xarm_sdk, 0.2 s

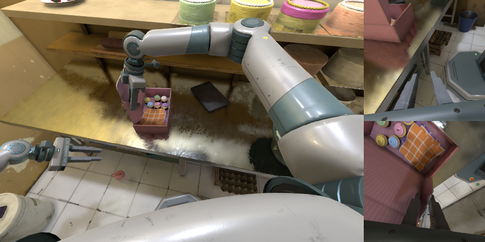R 570 126 213, -10 33 -94, -96 -28 0, 22. L 445 336 38, 10 -70 -70, -99 -14 0, 33. Base. Head -12 54. Camera 127 -11 664, 57 -12 -81, -20 -98 0
right.set_servo_cartesian([570.2, 125.7, 213.0, 179.9, 19.9, -74.0])
right.set_gripper_position(145)
left.set_servo_cartesian([445.4, 335.8, 38.2, -179.9, -45.2, -82.0])
left.set_gripper_position(221)
base.move(0.0, 0.0, 0.0)
head.move(-11.5, 54.3)

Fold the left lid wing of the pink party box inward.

right.set_servo_cartesian([566.3, 123.6, 212.9, 179.8, 19.9, -80.0])
right.set_gripper_position(185)
left.set_servo_cartesian([445.3, 335.4, 37.9, -180.0, -45.2, -82.0])
